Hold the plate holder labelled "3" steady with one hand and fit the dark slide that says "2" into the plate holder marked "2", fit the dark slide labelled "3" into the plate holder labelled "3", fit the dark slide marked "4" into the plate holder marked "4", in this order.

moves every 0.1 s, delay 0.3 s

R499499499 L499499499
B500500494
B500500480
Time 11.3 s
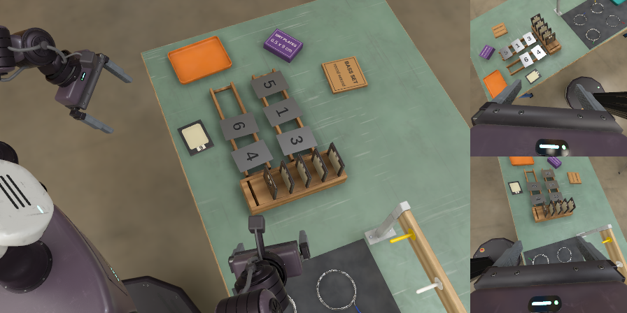C565 R516732320515580558596474512110e523705216 L438727393557582495473512405110e327693386

B499501463
R500500498 L500500498 B499502449
B499502442
B499501441
B499501448
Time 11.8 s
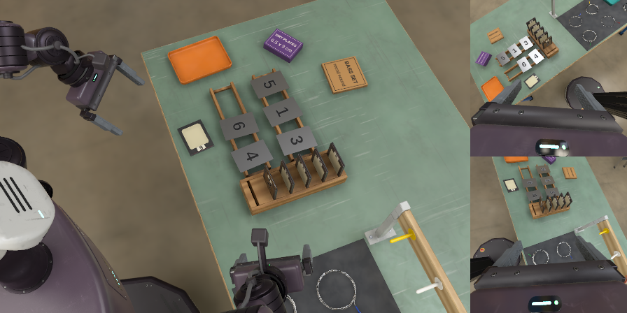C565 R518732310520580556597474502110e515705205 L448727390556582489463512408110e337693394

B499501461
B499501478
hold
hold
hold
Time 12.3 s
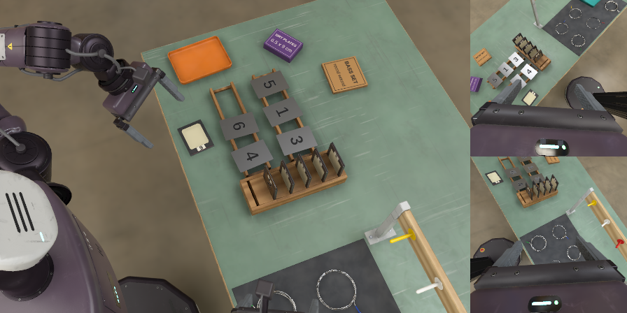C565 R519732291529580552596474486110e498705189 L464727382553582480448512416110e355693405

hold
hold
hold
hold
hold
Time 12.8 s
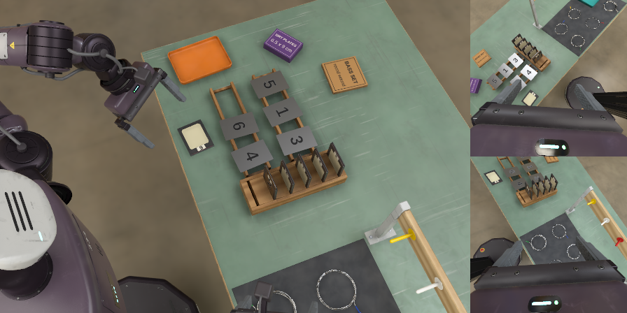C565 R519732291529580552596474486110e498705189 L464727383553582480448512415110e355693405

R500506508502498501460 L507506499499496501474
R502514517504496503460e502503501 L516513498499492503500
R505518524505494504460e503506503 L523518498499490504500
R505520527506493504500e505509505 L526520499498489504500
R504521528506493504460 L526521498498489504500
R503520527506493503460e506508505 L524520497499489504500e552523519
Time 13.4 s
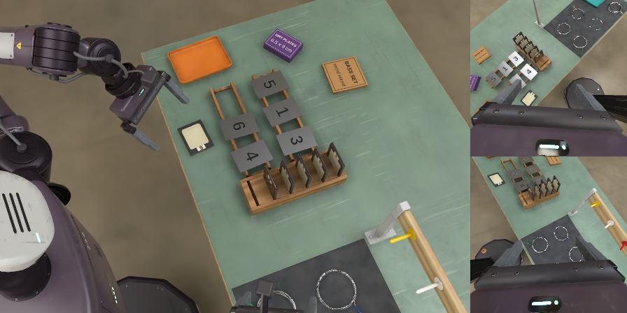C565 R520736296525579556597477489107e499707190 L468731382552584483455510412110e366696414

R502520525506494503460e508514511 L523519497500489503500e541509512
R501519524506494503473 L523518497500489503500e537502508
R502520526507494504500 L524520497499489503500e539502506
R505526534508492505500 L532526497498486504500e546501504
R506534543510490506500 L540534496498482504500e555497500
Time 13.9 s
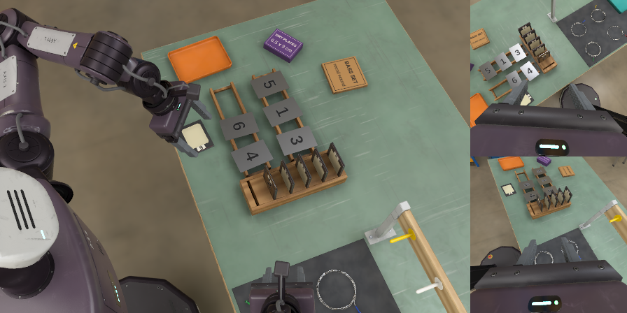C565 R523748312511574566599485500035e504715195 L483743382549587491474504404084e392705423

R506537547511489506500 L545537496499480504500e557493497
R506538546512489506500 L544538496499480503500e555488491
R504538545512489506500 L541540496499480503500e552484487
R502538545511489506500 L538539497499480502500e551489483
R501538544511490505500 L530536498500483501500e542500483
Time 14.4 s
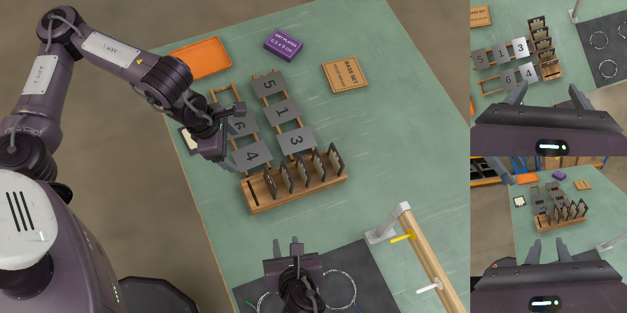C565 R526765334491562578599494516030e510729210 L504760380542591502504500400084e420703421

R499541542509492505500 L519535499500488500500e529510487
R497537535506495503500 L509526499499494499500
R495531527503497501500 L502516499499498499500
R494523516 L498508499
R495513509
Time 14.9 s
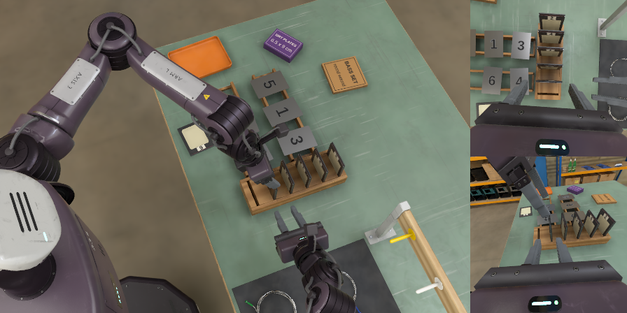C565 R528788358470544585594500533030e513742235 L521781379536592514534501406084e439703414

R498506503
hold
L500499499
hold
hold
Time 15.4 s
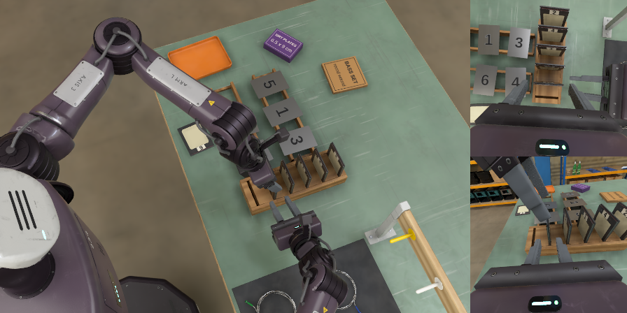C565 R527797365469543585594500535030e512745242 L521784379537592513534500406084e439704414

hold
R499499499501500500500
R498498499 L498498498
hold
hold
hold
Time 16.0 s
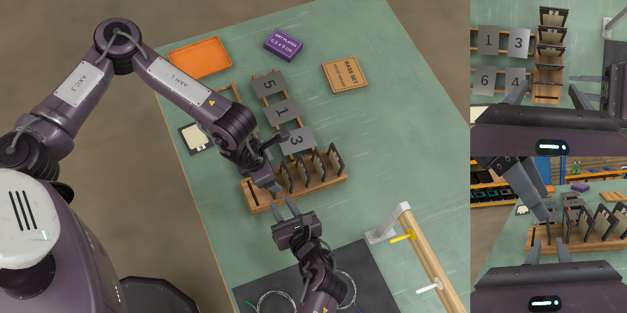C565 R527797365469542585594500535030e512745241 L521784379537592513534500406084e439704414

hold
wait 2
R497501504500500500488 L499506499500500500494
R496504509 L499513500
R495505512 L499516500
R494505513 L499514500501500500500
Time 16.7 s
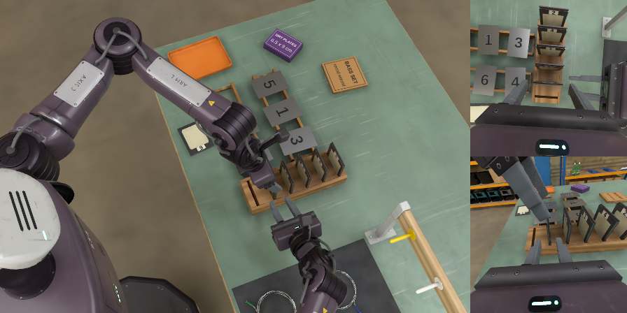C565 R526797365469542585594500535030e512745242 L521785378537592513534500406084e439704414

R494505513 L499508499
R495504510
R497502505
hold
hold
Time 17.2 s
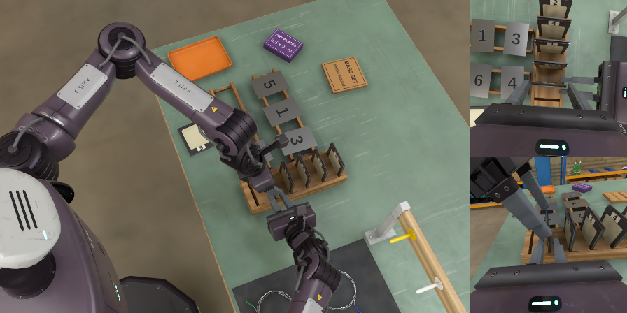C565 R524801373468542585594500535018e511746249 L521791379537592514534500406078e439707413

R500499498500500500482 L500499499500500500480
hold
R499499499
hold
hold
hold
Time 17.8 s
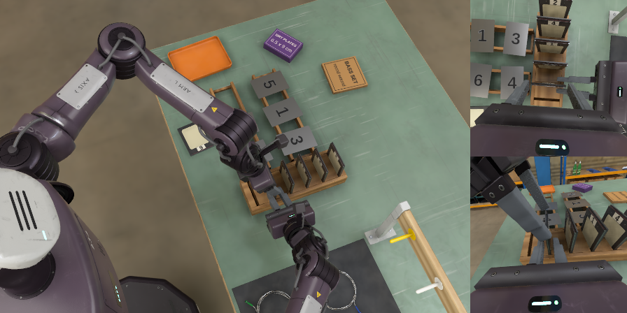C565 R524801373468542585594500535018e511746249 L521791379537592514534500406075e440707413

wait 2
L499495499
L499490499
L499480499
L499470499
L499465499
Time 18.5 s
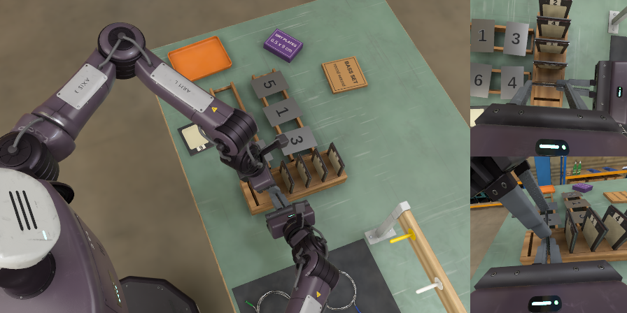C565 R524801373468542585594500535005e511746249 L521790379537592514534501406067e439706414

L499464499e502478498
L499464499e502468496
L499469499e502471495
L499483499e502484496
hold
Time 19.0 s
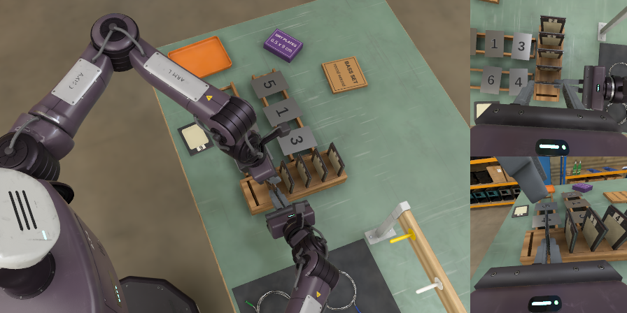C565 R524801373468542585594500535005e511746249 L521773379537592514534500406058e438695414

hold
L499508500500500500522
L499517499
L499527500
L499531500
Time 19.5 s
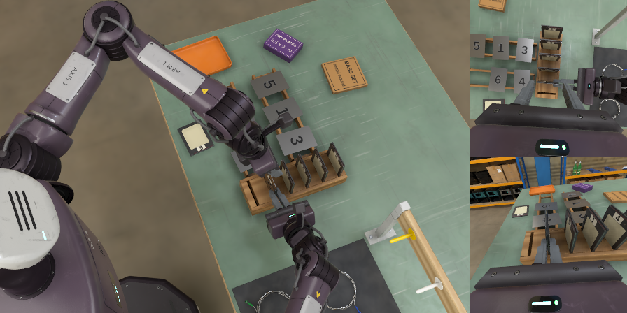C565 R524801373468542585594500535005e511746249 L521767378537592514534500406058e438691413

L499528499
L499521499
L499511499
hold
hold
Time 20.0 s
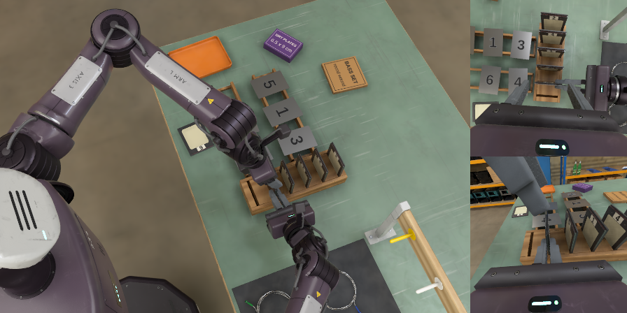C565 R524801373468542585594500535005e511746249 L521782379536592514534501406080e440698413

hold
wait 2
L499505499499499500497
L499511499
L498513499
L499512499
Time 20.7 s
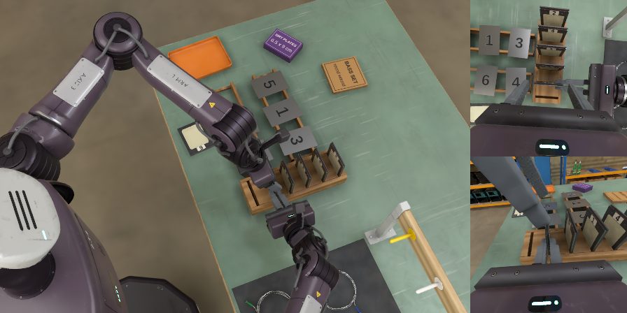C565 R524801373468542585594500535005e511746249 L521785379537592513535500406080e440699413

L499507499
hold
hold
L499499499500500499481
hold
